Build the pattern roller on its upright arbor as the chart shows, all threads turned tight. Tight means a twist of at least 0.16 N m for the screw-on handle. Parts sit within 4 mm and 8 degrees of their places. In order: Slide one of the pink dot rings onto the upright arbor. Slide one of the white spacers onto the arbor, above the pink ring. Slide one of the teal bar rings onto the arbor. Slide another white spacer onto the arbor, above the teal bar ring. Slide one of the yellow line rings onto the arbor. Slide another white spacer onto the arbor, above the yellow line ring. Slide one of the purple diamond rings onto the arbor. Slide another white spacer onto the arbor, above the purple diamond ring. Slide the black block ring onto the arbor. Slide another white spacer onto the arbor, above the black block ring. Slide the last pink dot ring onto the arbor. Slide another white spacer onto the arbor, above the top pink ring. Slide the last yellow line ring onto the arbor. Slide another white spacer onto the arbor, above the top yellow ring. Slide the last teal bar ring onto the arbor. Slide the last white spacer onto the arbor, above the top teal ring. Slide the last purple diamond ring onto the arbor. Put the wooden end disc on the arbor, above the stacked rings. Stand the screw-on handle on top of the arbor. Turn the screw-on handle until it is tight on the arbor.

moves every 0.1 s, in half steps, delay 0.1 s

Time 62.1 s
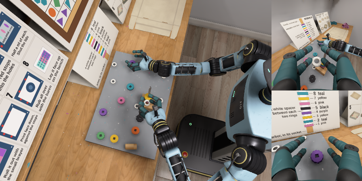C568 R495796419422537550554500584059t519462631i519538631m481538631r481462631e614786400 L513741341472538588595499530021t519518631i519482631m481480631r481519631e558761237

L524500596
L517504562r500493498
L509504534m500507497
hold
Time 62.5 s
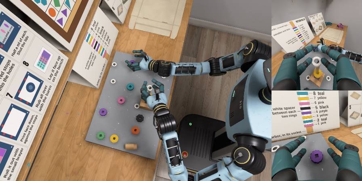C568 R495796419422537550554500584059t519462631i519538631m481538631r481462631e614786400 L516741355476538590597500526021t519518631i519482631m481480631r481519631e554762247

hold
Lm500508498r500493499
hold
Rt500505500i500495500m500495500r500505500 L503500501
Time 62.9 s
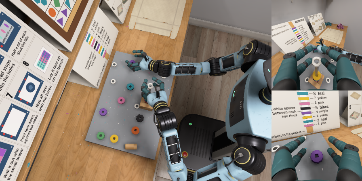C568 R495796419422537550554500584059t519462631i519538631m481538631r481462631e614786400 L516741356476537590597500526021t519518631i519482631m481481631r481519631e554762247

R503502501 L504510502
R502506499t500505500m500495500r500505500 L505522504m500508498
R502510499t500505499i500491499m500491499r500509499 L503534505r500492498
R500512500t500501500i500499500m500499500r500501500 L502544503
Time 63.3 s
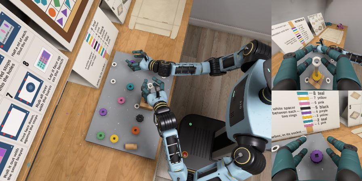C568 R495796419422537550554500584050t519467631i519533631m481533631r481467631e614786400 L517743356476537590597500526021t519518631i519482631m481481631r481519632e555764247

R500510500 L503556501m500509498r500492497
R503510501m500502500r500498500 L503568501
R503514501500502500500m500501500r500499500 L503590501
R503520501 L503610501
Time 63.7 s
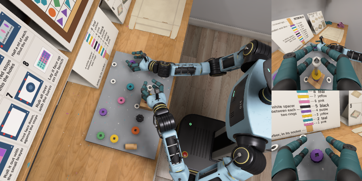C568 R495798419422537550553500584048t519468631i519532631m481532631r481468631e614786400 L517752357476537590597500526021t519518631i519482631m481481631r481519631e559767245

R502524499 L503616501
R502524499 L504610500
R502522499 L502588499m500510497r500492497
R503518501 L503566501
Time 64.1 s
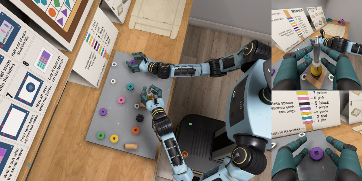C568 R495802419422537550554500584048t519468631i519532631m481532631r481468631e614787399 L517769357476537590597500526021t519518631i519482631m481481632r481519631e565772243

R503512501 L503540501
hold
hold
Lr500491498
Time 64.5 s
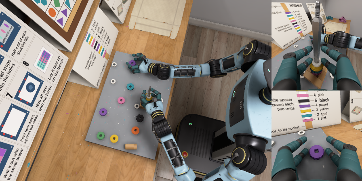C568 R495804419422537550554500584048t519468631i519532631m481532631r481468631e614787398 L517775357476537590597500526021t519518631i519482631m481481632r481519631e567773243

Lm500510496
hold
Rt500505500i500495500m500495500r500505500 Lt500506499i500494500m500505496r500497498
L501500502t500518499i500482500m500491498r500511499
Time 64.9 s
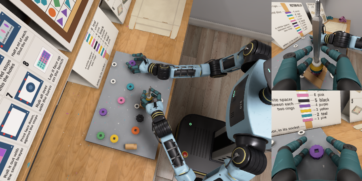C568 R495804419422537550554500584048t519468631i519532631m481532631r481468631e614787398 L517776357476537590597500526021t519519631i519481631m481481631r481519631e567773243

R502500499t500505500 Lt500528500i500471501m500475500r500527500
Rt500501500i500499500m500499500r500502500 L501498502t500531500i500469500m500462499r500540499
Rt500506499i500491498m500491498r500509498 L503496498500502500500t500521500m500465499r500532499
R502500499t500512497i500481495m500480495r500520495 L508488479499506498500i500487499m500481499r500517499
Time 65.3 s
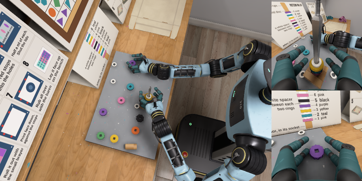C568 R495804419422537550554500584039t519473631i519528631m481529631r481471631e614787398 L517776357476537590597500526080t519549632i519453632m481455631r481547632e567773243

R502496499t500518494i500473490m500472490r500528490 L512484458498514497500m500495501r500504500
R502476499t500511496i500482494m500476492r500524492e496496509 L511488442499524494500m500501501
R502450496t500491503i500512504m500498500r500502500e494496513 L506494437499536491500
R508414486e492494510 L497510450500542488500
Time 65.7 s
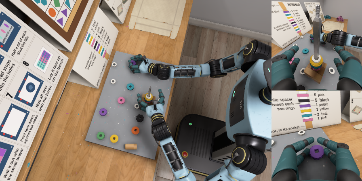C568 R495803419422537550554500584001t519488626i519505624m481526631r481474631e614786399 L518774351484539591598498518094t519555631i519445631m481444631r481556631e566768236

R513386475r500502501e488494503 L491522466500544488500
R519368462t500496501e481494495 L490526483502538492500
R522360451m500496500r500504500e474494488 L491522494501530494500
R527360441r500505499e466492479 L493516500501520494500
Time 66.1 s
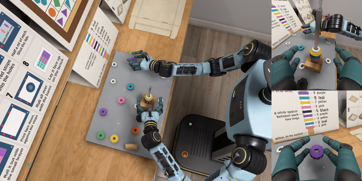C568 R497786415422538550554500584033t519475631i519524631m481528631r481472632e612786399 L517778345506539592600492497094t519555631i519445631m481445631r481556631e564768239

R529362433500498500500m500495500r500506499e460490473 L494514501500516496500
R532372431500490500500e464488480 L494514501500514496500
R531384432500478500500m500494499r500506499 L495514503501514497500
R527404441500466500500m500493499 L495514503499514498500
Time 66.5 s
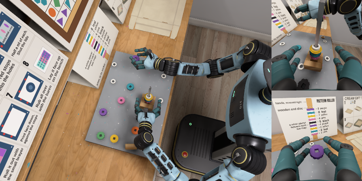C568 R501765405421538548552500585033t519475631i519525631m481528632r481473632e607784396 L516780345516538591599490487094t519555631i519445631m481445631r481556631e561768243

R523424450501456502500r500507499 L496516505498514497500
R520440460501450502500r500507498 L496516505498514497500
R517450463501446502500m500492498 L494516506498514497500
R517454466500446500500r500508498 L494516506501514497500
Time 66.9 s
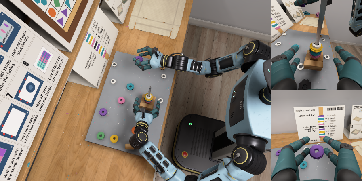C568 R504754396412538529532500595034t519475631i519525631m481527632r481473632e607784399 L515783346524538589597488479094t519555631i519445631m481445631r481556631e559768247

R516458464500446500500r500508498e502488548 L493516504501512497500
R515460467500446500500m500491498 L496518505501512497500
R515464467500446500500r500509498 L496518505498512497500
R515466467498444501500 L496516505499510498500
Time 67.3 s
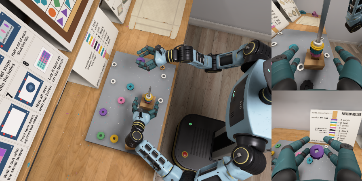C568 R506748390408538504504499600034t519475631i519525631m481527632r481473631e607782406 L514786347531538587595486473094t519555631i519445631m481445631r481556631e557768251

R515468467498444501500m500490497 L496518505499510498500
R514470466498444501500r500510497 L495518503499508498500
R514470466500446500500 L495518503499508498500
R513472464500446500500m500490497r500511497 L495518503499508498500
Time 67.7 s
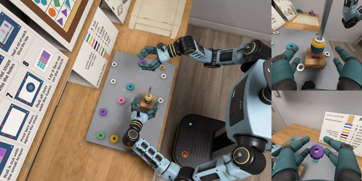C568 R508743385410538477475500597034t519475631i519525631m481527631r481473631e606779412 L513789347536538585593485467094t519555631i519445631m481445631r481556631e555768255

R513474464498446501500m500489497 L498516504499508498500
R514476461498444501500 L499512503
R514478458498444501500r500512497
R515480456498444501500m500488497
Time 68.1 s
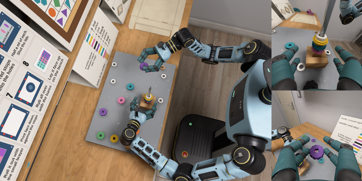C568 R510740378421538453449500586034t519475631i519525631m481527631r481473631e603775415 L512791348540537584592484464094t519555631i519445631m481445631r481556631e554767258

R514484454498446501500
R515488451498446501500
R514492447500446500500m500487497r500513497
R517498440500446500500
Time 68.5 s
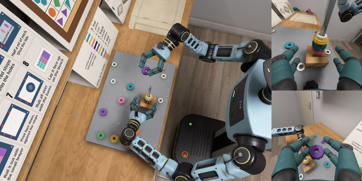C568 R512738370437538432426500568034t519475631i519525631m481527631r481473631e598772415 L513791348540538584592484464094t519555631i519445631m481445631r481556631e554767258

R518504435500448500500
R521512431500460500500r500514497
R522518433500472500500m500486497
R516514450
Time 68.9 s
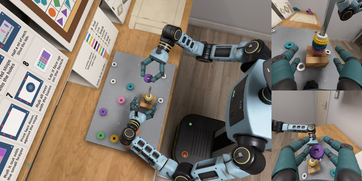C568 R515739360457538418412500547034t519475631i519525631m481527631r481473631e594770412 L512791348540538584592484464094t519555631i519445631m481445631r481556631e554767258

R512508469r500515497
Rm500485497
hold
hold
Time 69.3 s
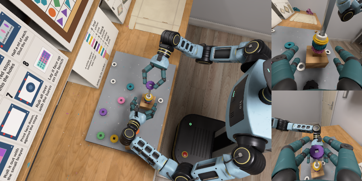C568 R517740355461538416410500543034t519475631i519525631m481527631r481474631e594771411 L512791348540538584592484464094t519555631i519445631m481445631r481556631e554767258

R503500501m500484496r500515496
R503502501r500516496 L501496497500498500500t500495500i500506500m500507500r500494500
R504510502 L495486480501492502500t500488500i500512500m500513500r500488500
R504522502 L489474460499486503500r500488500
R506534501m500483496 L487466440500476504500t500489500i500511500m500512500r500488500e523494427
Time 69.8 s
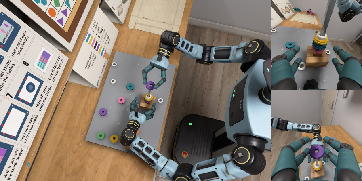C568 R517742355461538416410500543034t519475631i519525631m481527632r481474632e595772411 L512790346537538585593484467076t519546631i519454631m481454631r481547631e555767255

R504542500m500483495 L483464431499466506500t500489500i500511500m500512500r500488500
R503554498r500517495 L483466426499460506500t500488500i500512500m500512500r500488500
R502564499 L483468426499456506500t500488500i500512500m500512500r500488500
R503586501m500482495 L483470423500456504500t500489500i500512500m500511500r500488500
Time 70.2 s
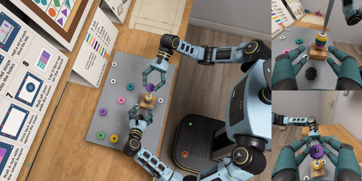C568 R517749355461538416410500543034t519475631i519525631m481527632r481474632e599775410 L508785335518540590598487486050t519532631i519466631m481467631r481534631e561766241

R501604502r500518495 L483474423500458504500t500496499i500506499m500506499r500494499
R503610501 L483476426500464504500t500489497i500517496m500518496r500482496
R503604501m500482494 L482482433500474504500t500496499i500505499m500505499r500495499
R503584501r500518494 L488488453499484503500t500490498i500514497m500513497r500486497
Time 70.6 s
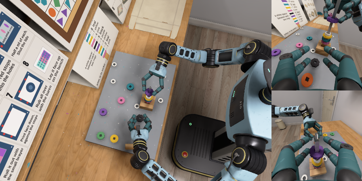C568 R517765355461538416409500543034t519475631i519525631m481526632r481474632e606780409 L505781323498540592599489506027t519522630i519479629m481481629r481520629e568763229

R504562502m500481494 L493494474t500503502i500496502m500494502r500505502
R504538502r500519494 Lm500494502
hold
hold
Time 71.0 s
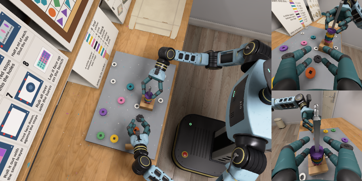C568 R517773355461538416410500543034t519475631i519525631m481526631r481474631e609782408 L503781320495540591599490510031t519524631i519477631m481476631r481523631e570762227

Lt500501500i500498500
Rm500480494r500520494
hold
R501500502t500494500i500507500m500486495r500514495 L503498505t500505500i500495500m500495500r500505500
R500500500t500487500i500513500m500494497r500506497 L510498524500506500500t500517500i500483500m500483500r500517500
Rm500496497r500503497 L518500548502514499500t500528500i500472500m500472500r500529500
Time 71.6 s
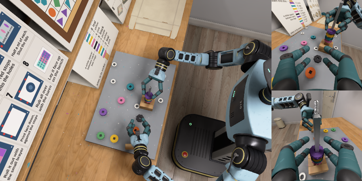C568 R517774355461538416410500543044t519470631i519530631m481527631r481473631e609782408 L504781320496540592599490509044t519530632i519470631m481471631r481529631e569762227

R502498499m500498498r500502498 L522502571501524497500t500525500i500474500m500474500r500526500
R503496505i500504500m500500499r500500499 L524504581502534496500t500515499
R514488527498502501500m500502500r500498500 L525508586501540494500i500492499
R521482553498506501500m500504500r500497500 L526512580501542494500
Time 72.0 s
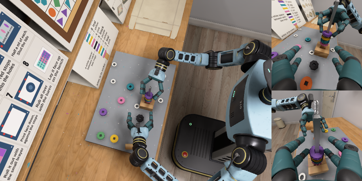C568 R517773356460538416410500543059t519462631i519537631m481528630r481471630e610782408 L507782331510539592599488494093t519555631i519446631m481446631r481554632e563765236

R517480586500514500500m500505501r500495501 L523512564500536496500
R502486609500524500500m500508501r500493501 L518510545499526498500
R472498618500534500500m500507501r500493501 L511510529499516498500
R446510615500540500500r500494501 L508510521500512500500
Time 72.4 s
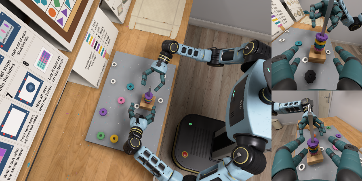C568 R517771371452538421415500552059t519462631i519538631m481535631r481465631e614781414 L510783340526538588596486478094t519555631i519445631m481445631r481555631e558766246

R424522606500544500500 L506510517500510500500
R413528598501548502500 L506510517500510500500
R406534591501550502500m500501500 L506510517500510500500
R405536587501552502500 L508508516501508497500
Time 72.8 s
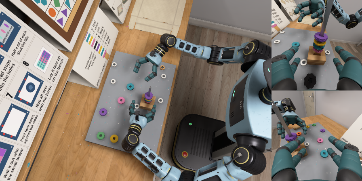C568 R504775387435538434429500571060t519462631i519538631m481537631r481462631e612780414 L511785343531538587595485472094t519555631i519445631m481445631r481555631e556767250

R402540581501552502500 L508508516501508497500
R401544580501552502500 L506510513499508498500
R399548581501552502500 L505512511500506500500
R401552580501550502500 L504512510500504500500
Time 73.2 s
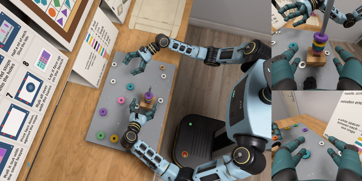C568 R488782400420537453450501587060t519462631i519538631m481538631r481462631e606779412 L512787345536538585593484468094t519555631i519445631m481445631r481555631e555767254

R403558579500546500500 L505512509500504500500
R410562574502540499500 L505512509500504500500
R422562564502530499500 L505512509500504500500
R439558549503520501500 L505512509500504500500
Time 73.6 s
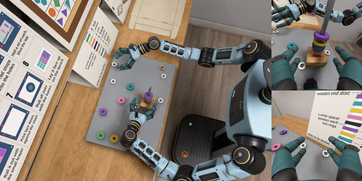C568 R474791413412537471469501595060t519462631i519538631m481538631r481462631e596774409 L512789347538538585593484466094t519555631i519445631m481445631r481555631e554767256

R461540531503512501500 L504512507500504500500
L504512507
L505508504
L504504502500502500500
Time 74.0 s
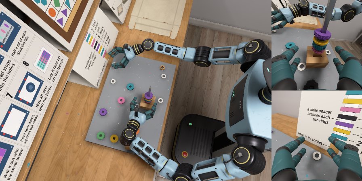C568 R468796417410537476474500597060t519462631i519538631m481538631r481462631e591770408 L512791348539537584592484464094t519555631i519445631m481445631r481555631e554767257

hold
hold
hold
hold
L508508498
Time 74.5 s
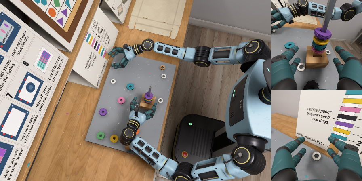C568 R468796417410537476474500597060t519462631i519538631m481538631r481462631e591770408 L512791348540537584592484464094t519555631i519445631m481445631r481555631e554767258

L511518495
L513528494
L513534494
L510536496
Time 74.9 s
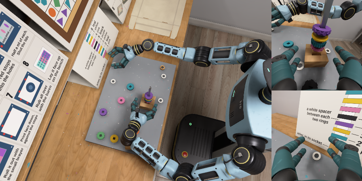C568 R468796417410537476474500597060t519462631i519538631m481538631r481462631e591770408 L514795347540537584592484464094t519555631i519445631m481445631r481555631e555769258

R503498501 L508534498
L504528500
L504522500
hold
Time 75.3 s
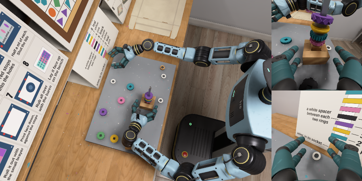C568 R468796417410537476474500597060t519462631i519538631m481538631r481462631e591770408 L514800347540537584592484464094t519555631i519445631m481445631r481555631e556770258

L502506499
hold
hold
hold
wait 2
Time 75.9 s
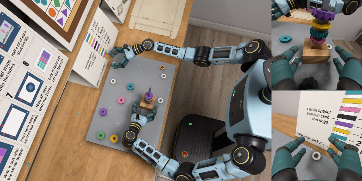C568 R468796417410537476474500597060t519462631i519538631m481538631r481462631e591770408 L514801347540537584592484464094t519555631i519445631m481445631r481555631e556770259

hold
L490500492
L478500483m500499499
L463500474
L454500467
L450500465
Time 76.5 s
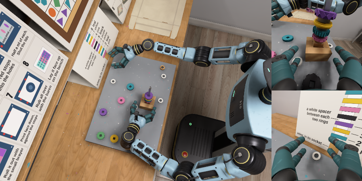C568 R468796417410537476474500597060t519462631i519538631m481538631r481462631e591770408 L511801345540537584592484464094t519555631i519445631m481445631r481555631e554768260

L449500463
L453498466
L459498471m500498500
L473492479
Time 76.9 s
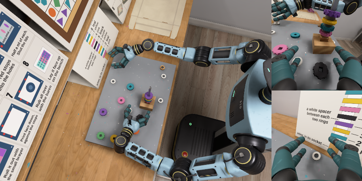C568 R468796417410537476474500597060t519462631i519538631m481538631r481462631e591770408 L502801339540537584592484463094t519555631i519445631m481446631r481555631e549763264

L486484490
L497474495
L500466500
L502472499m500501500
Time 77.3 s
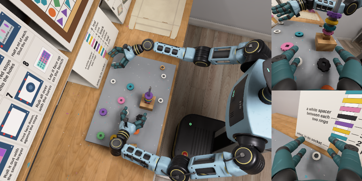C568 R468796417410537476474500597060t519462631i519538631m481538631r481462631e591770408 L500799337540537584592484464094t519555631i519445631m481444631r481555631e548762264

L503482501
hold
hold
hold
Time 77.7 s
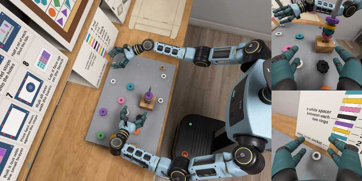C568 R468796417410537476474500597060t519462631i519538631m481538631r481462631e591770408 L500796337540537584592484464094t519555631i519445631m481445631r481555631e548762264

hold
hold
L503498498
hold
hold
L504498500
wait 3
L497494502499488503500t500494500i500506500m500507500r500495499e506502480
L490490504499476503500t500488500i500512500m500513500r500489499
L489488505499466506500t500488500i500512500m500513500r500489500
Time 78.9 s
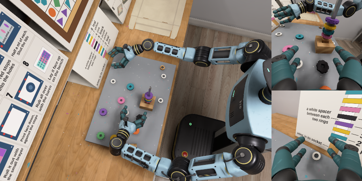C568 R468796417410537476474500597060t519462631i519538631m481538631r481462631e591770408 L499796337537538585593484466089t519552631i519447631m481448631r481553631e549762261

L488488503499460506500t500488500i500512500m500513500r500488500
L489490505500456507500t500488500i500512500m500513500r500487500
L490490504501456506500t500488500i500512500m500512500r500488500
L491492505501456506500t500488500i500512500m500512500r500488500
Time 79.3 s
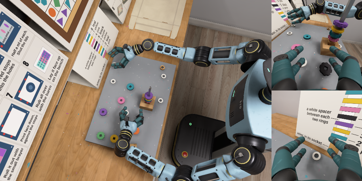C568 R468796417410537476474500597060t519462631i519538631m481538631r481462631e591770408 L496794338518540590598487487059t519536631i519461631m481463631r481538631e555766252

L491492505501456506500t500495500i500512500m500506500r500489500
L491494505500456507500t500495500i500505500m500505500r500495500
L493496504500456507500t500496500i500505500m500504500r500495500
L493496504500456507500t500494499i500507499m500508499r500493499
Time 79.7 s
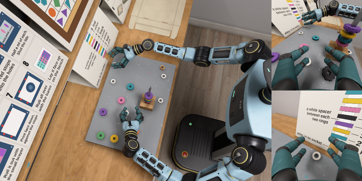C568 R468796417410537476474500597060t519462631i519538631m481538631r481462631e591770408 L494794339495540591599490510039t519528631i519472631m481472631r481528631e561769245

L494498506500456507500t500498500i500503500m500503500r500497500e521500466
L491498505500456507500i500501500m500501500
L493498507500456507500
L493498507500456507500
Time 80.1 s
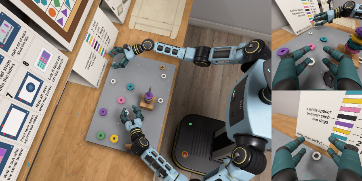C568 R468796417410537476474500597060t519462631i519538631m481538631r481462631e591770408 L492794340472541587594494533033t519525631i519476631m481476631r481524631e564769240

L494498509501456509500
L495500510502456508500
L492502510502456508500
L489508509501456506500
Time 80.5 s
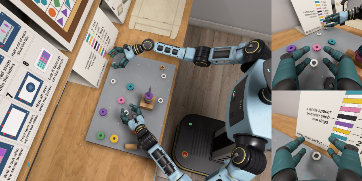C568 R468796417410537476474500597060t519462631i519538631m481538631r481462631e591770408 L490794341451539578584497554033t519525631i519475631m481475631r481525631e569773241

L487514506499460506500
L489514502499470506500
hold
hold
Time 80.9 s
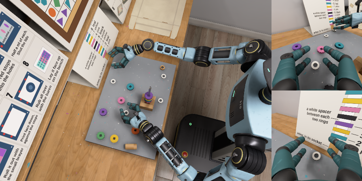C568 R468796417410537476474500597060t519462631i519538631m481538631r481462631e591770408 L488795342436537568573500569033t519525631i519475631m481475631r481525631e576782250

L501504497500496500500
hold
hold
hold
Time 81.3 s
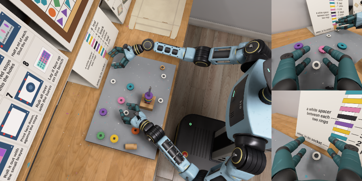C568 R468796417410537476474500597060t519462631i519538631m481538631r481462631e591770408 L488796342435537566571500570033t519525631i519475631m481475631r481525631e577782251

hold
L500510500
L500522500
L500534500
L501536502
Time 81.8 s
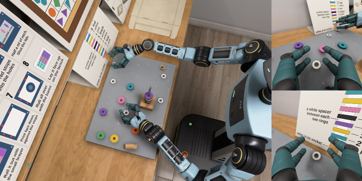C568 R468796417410537476474500597060t519462631i519538631m481538631r481462631e591770408 L487798342435537566571500571033t519525631i519475631m481475631r481525631e578783251

L501534502
L503526501
L502518499
hold
